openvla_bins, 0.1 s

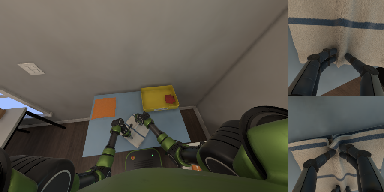R -46 271 997, 1 56 83, 78 52 -36, 7, tips 0 -9 144, 12 15 146, -12 15 146. L -153 378 923, -1 55 83, 79 51 -33, 19, tips 0 31 146, 12 -5 148, -12 -5 147. Base. Head -8 56. Camera 1779, 0 -56 -83

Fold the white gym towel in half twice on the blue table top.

128 128 128 128 128 128 0 128 128 128 128 128 128 128 128 128 128 128 128 128 128 128 2 128 124 127 128 129 126 128 129 127 128 128 128 128 128
